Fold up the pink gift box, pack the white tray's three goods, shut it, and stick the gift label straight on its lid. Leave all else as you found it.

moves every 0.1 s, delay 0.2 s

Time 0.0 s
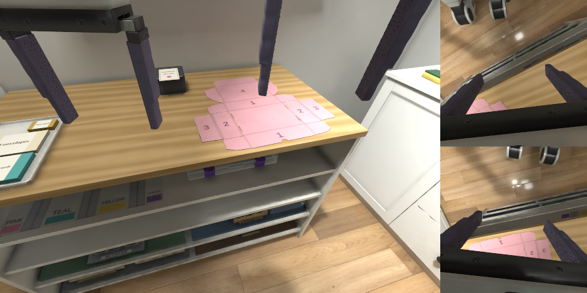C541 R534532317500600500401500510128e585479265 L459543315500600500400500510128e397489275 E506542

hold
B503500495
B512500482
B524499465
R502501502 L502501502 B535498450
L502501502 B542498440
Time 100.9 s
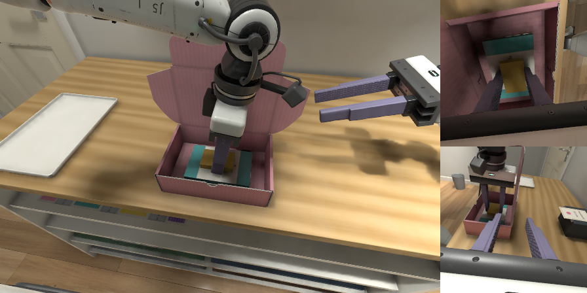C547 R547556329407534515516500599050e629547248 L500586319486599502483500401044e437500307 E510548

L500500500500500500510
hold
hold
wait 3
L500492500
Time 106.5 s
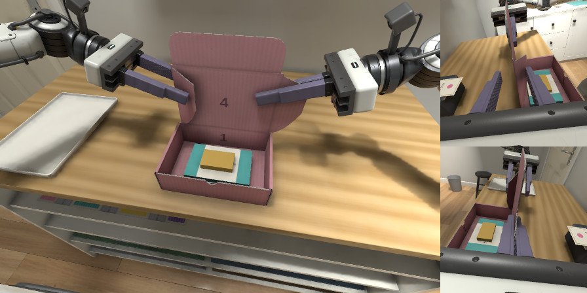C547 R519555335408535516517499599001e620548262 L486556342593534484483501401050e383527289 E510548

L501500497500500500465
L501500497
hold
hold
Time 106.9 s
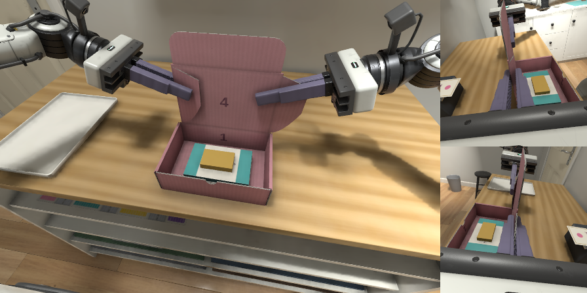C547 R519555335408535517517499598001e620548262 L486556340593534484483501401009e383527288 E510548

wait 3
R499500500500500500540
R499500500500500500540
R499500500500500500540
R499500500500500500540
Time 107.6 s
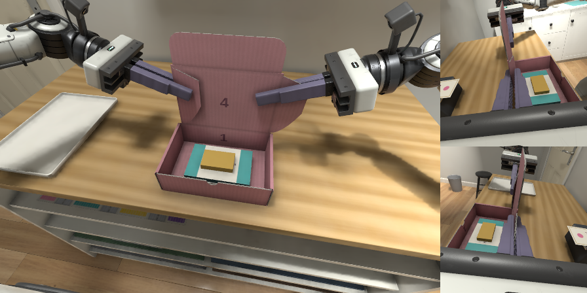C547 R519555335407535516517500599001e620548262 L486556340592534483482501402005e383527288 E510548

R500500500500500500538
hold
hold
hold
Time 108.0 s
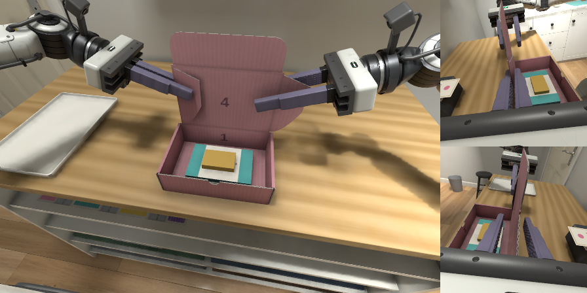C547 R519555335407534515516500599041e620548262 L487556340593534484483501401005e383527288 E510548

hold
hold
R507501499
R520502497e509497488
R534502494
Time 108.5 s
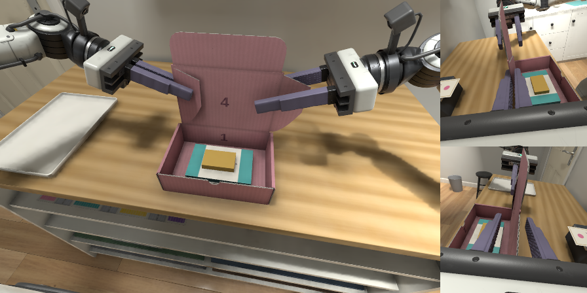C547 R519555335407534516516500599050e620548262 L487556340593534484483501401005e383527288 E510548

R544500492
R547500493
R545500495
R534500505500500500500
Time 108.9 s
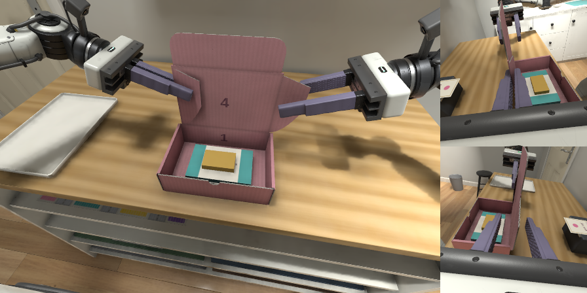C547 R532556332407534516517500599050e625548255 L487556340593534484483501401005e382527288 E510548

R520500520
R505500527
R495500524
R486500516
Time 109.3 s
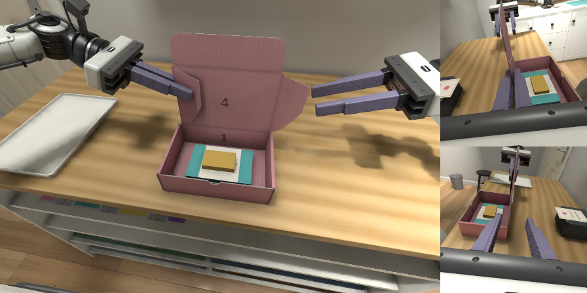C547 R547556335407534516517500599050e626548253 L487556340593534484483501401005e382527288 E510548

R478500509
R477500498
R484500486
R489500480
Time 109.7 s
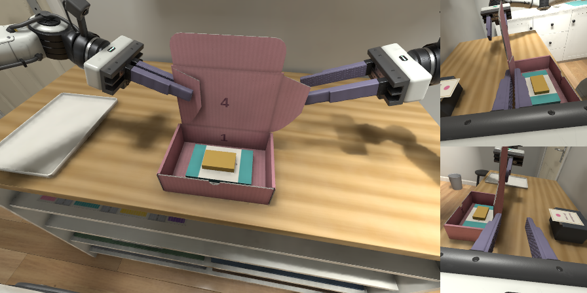C547 R542556343407534516516500599050e621548261 L487556340593534484483501401005e382527288 E510548

R488500480e509498487
R483500483
R478500485
R476500490
